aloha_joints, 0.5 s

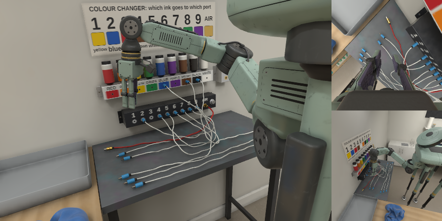R joints 28 110 -67 97 110 -101 28, 667 220 223, 10 11 -99, 75 -66 0, 30. Torso joints 584. Base. Camera -10 360 416, 88 -35 -33, -40 -91 -8
[0.489, 1.922, -1.176, 1.694, 1.916, -1.763, 0.480, 0.25, 0.584, 0.000, 0.000, 0.000]

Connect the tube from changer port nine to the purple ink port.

[0.433, 1.767, -1.280, 1.804, 1.805, -1.664, 0.198, 0.25, 0.583, 0.000, 0.000, 0.000]
